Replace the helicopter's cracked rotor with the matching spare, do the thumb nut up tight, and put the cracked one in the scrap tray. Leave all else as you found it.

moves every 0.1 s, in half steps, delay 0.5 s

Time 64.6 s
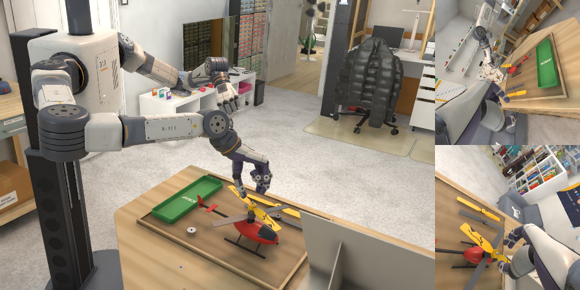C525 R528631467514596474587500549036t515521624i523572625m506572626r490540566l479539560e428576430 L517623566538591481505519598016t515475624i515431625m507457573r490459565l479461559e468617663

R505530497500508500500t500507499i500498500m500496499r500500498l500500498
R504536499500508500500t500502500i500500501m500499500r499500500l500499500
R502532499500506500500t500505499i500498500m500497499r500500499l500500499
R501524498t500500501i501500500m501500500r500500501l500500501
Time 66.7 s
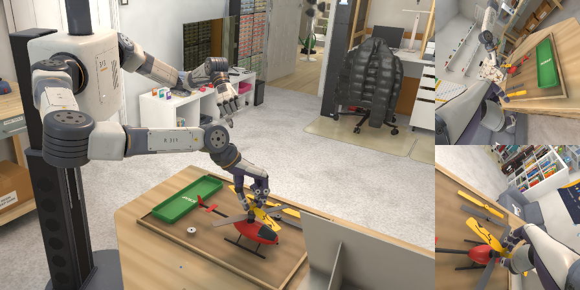C525 R529640466514596474589500547017t515530625i524562625m506561626r490540566l479539560e429579430 L517623566538591481505519598016t515475624i515431625m507457573r490459565l479461559e468617663

Rt500509498r500500497
R500498500t500510497l500500498
R500492500r500500497l500500498
R500486500t501511497l500500498
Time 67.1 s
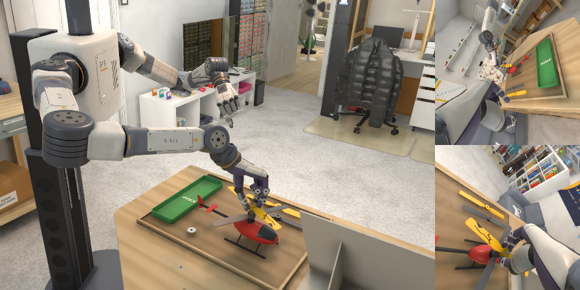C525 R529640466514596474588500548015t516532624i524562625m506561625r490540564l479539558e429579430 L517623566537591481505519598016t515475624i515431625m507457573r490459565l479461559e468617663

R500482500m500494498r500501497l500501498
R500480500l500501498
R500478500i499495499l500501498
R500478500t500511497r499501498
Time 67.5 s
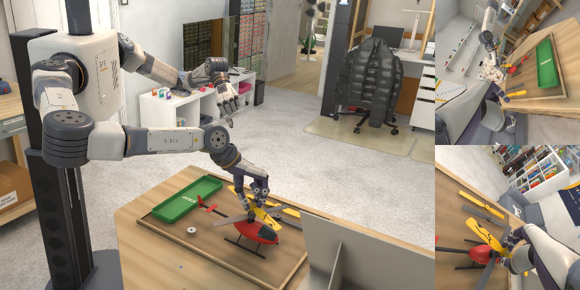C525 R529640466514596474588500548015t515532624i524562625m506561625r490540561l479540555e429579430 L517623566537591481505519598016t515475624i515431625m507457573r490459565l479461559e468617663

R500478500t500512497l500501499
R500482500
R500488500m499493497r500502499
Rt501512496
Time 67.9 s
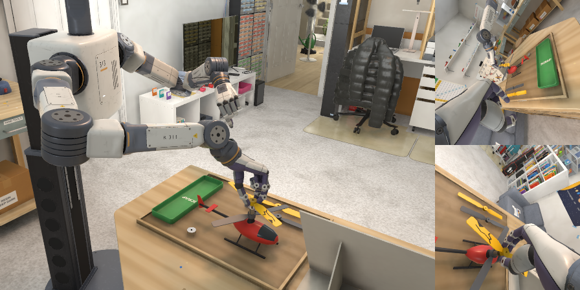C525 R529636466515595474588500548015t516532624i524562625m507561626r490541558l479541553e428578430 L517623566537591481505519598016t515475624i515431625m507457573r490459565l479461559e468617663

Ri499494498
Rt501513496
hold
hold
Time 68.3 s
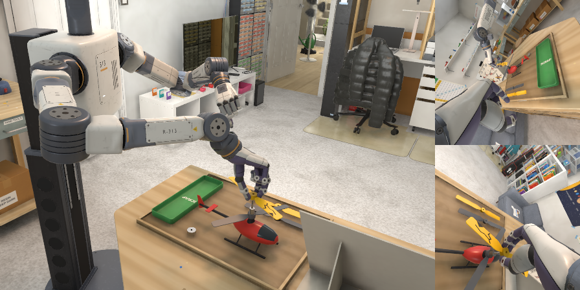C525 R529632466515595474588500548015t516532624i524562625m507561626r490541556l478542551e428577430 L517623566537591481505519598016t515475624i515431625m507457573r490459565l479461559e468617663

R492490508502506501500
R482482520504514501500
R467488539504524501500e500490500
R450500555503532503500e502492501
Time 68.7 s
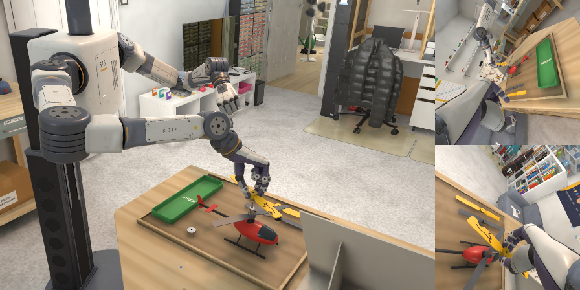C525 R529631466514596474588500548014t516532624i524562625m506561625r490543556l478542551e428577430 L517623566537591481505519598016t515475624i515431625m507457573r490459565l479461559e468617663

R439512567501538502500
R436522572502544501500
R436528572502546501500
R436530572501546502500
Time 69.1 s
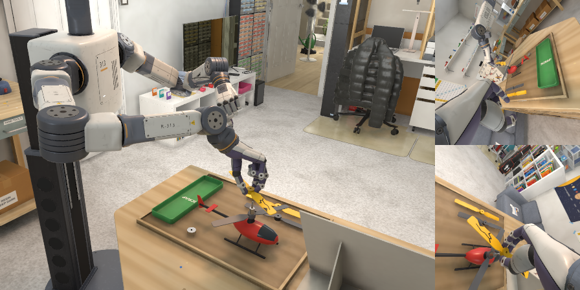C525 R523629472510596475593499536014t516532624i524562625m506561625r490543556l478542551e427575429 L517623566537591481505519598016t515475624i515431625m507457573r490459565l479461559e468617663

R436534572501546502500
R436538572499546502500e568530549
R435540574499546504500t500512496e575534561
R438542571497544503500e572544571
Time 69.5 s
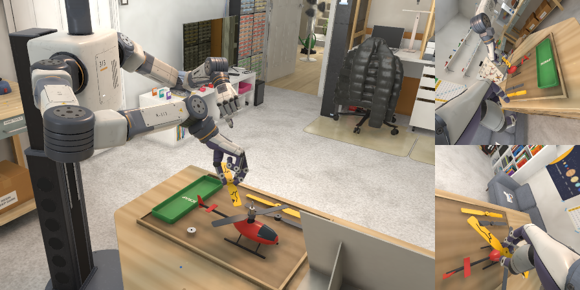C525 R511633486503597474600499508014t516532624i524562625m506561625r490543556l478542551e432578432 L517623566537591481505519598016t515475624i515431625m507457573r490459565l479461559e468617663

R445542562495540503500e564542571
R450540555495536503500e560524571
R462538542497530503500e547510558
R474534528498522501500e535502548
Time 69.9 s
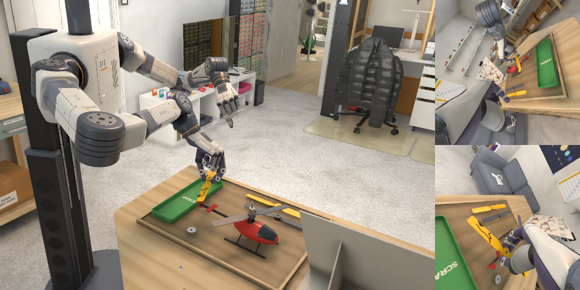C525 R495642503492597476596500470014t516532624i524562625m506561625r490543556l478542551e446585442 L517623566538591481505519598016t515475624i515431625m507457573r490459565l479461559e468617663

R486528515498512501500e521500530
R497520505499506502500e511494513
Re505494505
R500504500
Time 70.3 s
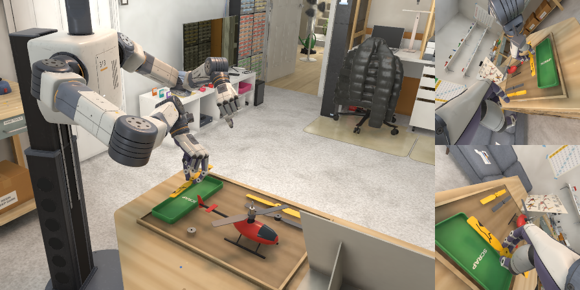C525 R485650514485596476585500448014t516532624i524562625m506561625r490543556l478542551e458591456 L517623566537591481505519598016t515475624i515431625m507457573r490459565l479461559e468617663

hold
hold
hold
R501512502e505496505
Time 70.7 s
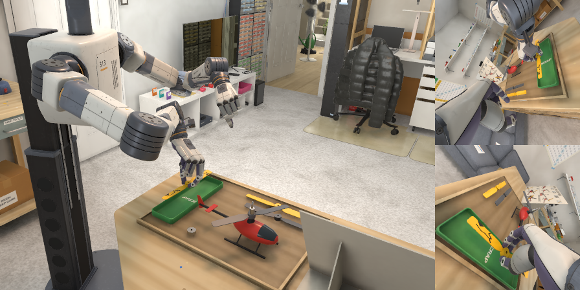C525 R484654515483596476583500444014t515532624i524562625m506561625r490543556l478542551e461590461 L517623566538591481505519598016t515475624i515431625m507457573r490459565l479461559e468617663

R501526504500502500500e511490513
R501532502e514484518
R501532502e514484518
R502528501e507498512
R500524500e502506507
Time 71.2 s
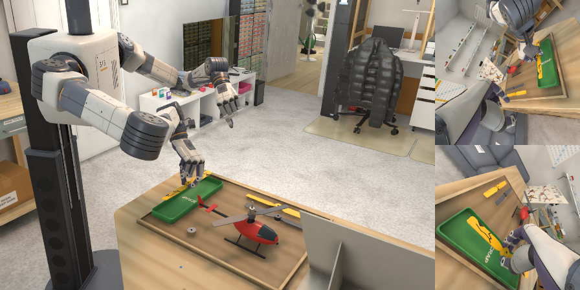C525 R484656516483596476583501444014t515532624i524562625m506561625r490543556l478542551e462590461 L517623566537591481505519598016t515475624i515431625m507457573r490459565l479461559e468617663

R498520499e499512504
R500516500e499510504
R500510500
hold
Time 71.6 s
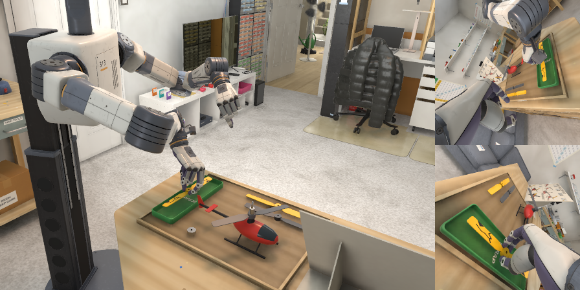C525 R484663516483596476582501443014t515532624i524562625m506561625r490543556l478542551e464588464 L517623566537591481505519598016t515475624i515431625m507457573r490459565l479461559e468617663

R500500500t499512497
hold
Rt499509498i500495499m500495498
Rt500503499i500499499m500498499
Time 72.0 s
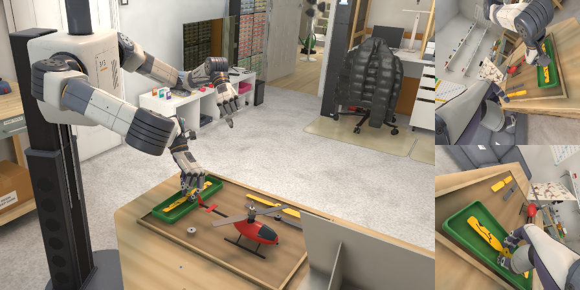C525 R484665516483596476582501443014t515532624i524562625m506561625r490543556l478542551e464589465 L517623566538591481505519598016t515475624i515431625m507457573r490459565l479461559e468617663

R500500500500498500500t501499500i500501500m500501500
Rt501497500i500504500m500503500
R500500500500496500500t501496500i500506501m500505500
Rt500495500i500507501m500507500r500498504l501498502
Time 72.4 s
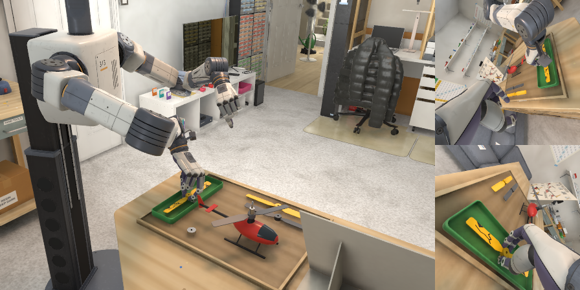C525 R484665516483596476582501443015t514532624i524561625m506561625r490543556l478542551e464589465 L517623566537591481505519598016t515475624i515431625m507457573r490459565l479461559e468617663

Ri500506500m500505500r500499504l500499502
Rt500498500i500505500m500502500r500498507l501498505
Rl500499503
Ri500499500r500500504
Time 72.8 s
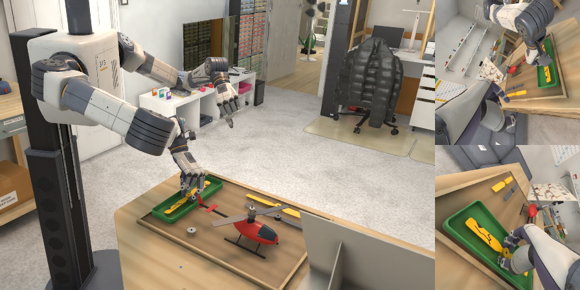C525 R484665516483596476583501445021t515529625i524565625m506564625r490543556l478542551e464589464 L517623566537591481505519598016t515475624i515431625m507457573r490459565l479461559e468617663

Rr500500502l500499503
Ri500498500r500500502
hold
Ri500499500r500500502l501500502
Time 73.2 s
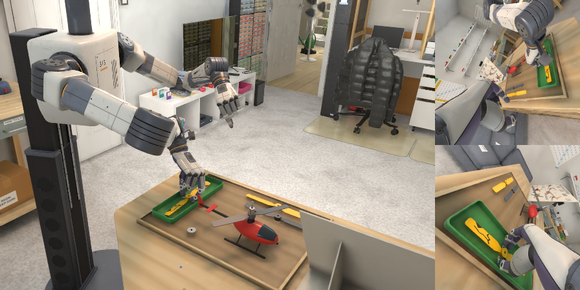C525 R484665516484596476584501445029t515525625i524571625m506568625r490541562l479540556e464589464 L517623566537591481505519598016t515475624i515431625m507457573r490459565l479461559e468617663

Ri500499500
Rt500499500i500501500m500502500
R500488500
R502472501501498498500
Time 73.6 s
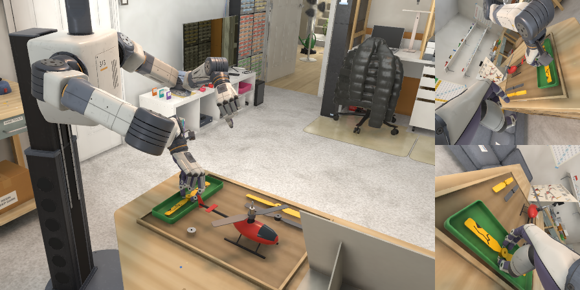C525 R484665516483596476584500445028t515525625i524569625m506568625r490541566l479539559e464589464 L517623566537591481505519598016t515475624i515431625m507457573r490459565l479461559e468617663

R513466497503488490500t500499500
R528472495505476483500
R544478491506466477500
R554484489505460472500e481466464
R560488491499456471500e483470471
R560490491495456472500e483478477
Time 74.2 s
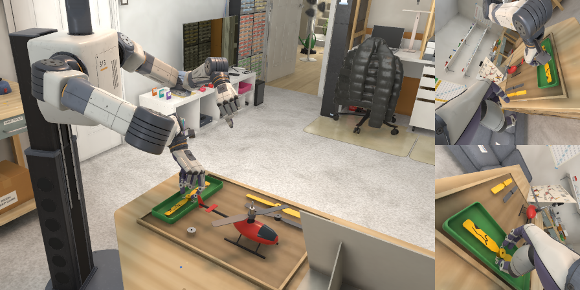C525 R485661516487596476586498449031t515524625i524570625m506570625r490541566l479539560e464586463 L517623566537591481505519598016t515475624i515431625m507457573r490459565l479461559e468617663

R567492491490454475500
R570494492485454479500e478494472
R577494489484454490500
R582496486483454502500e481482477
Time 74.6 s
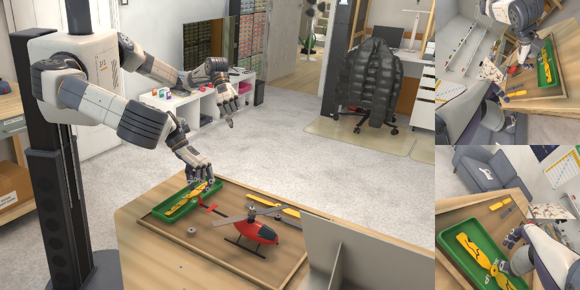C525 R497657514513597478595482475031t515524625i524570625m506570626r490541566l479539560e460580456 L517623566537591481505519598016t515475624i515431625m507457573r490459565l479461559e468617663

R584496487484454512500e489474487
R586496487487454519500e501464502
R579496490491458525500e511460513
R569500489498462531500e519460523 Le499506498
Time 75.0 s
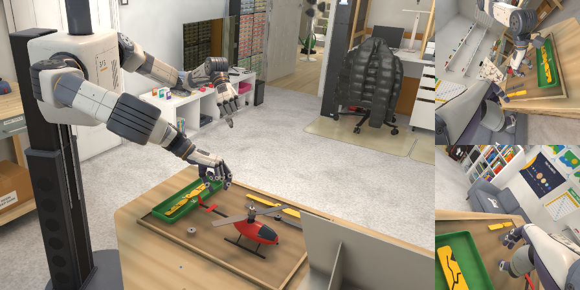C525 R511655512532592476595468506031t515524625i524570625m506570626r490541566l479539560e456576451 L517623566538591481505519598016t515475624i515431625m507457573r490459565l479461559e468617663

R556500492503470528500e524454535
R542496497506478518500
R525498500505484512500
R516504500505486512500e528452557
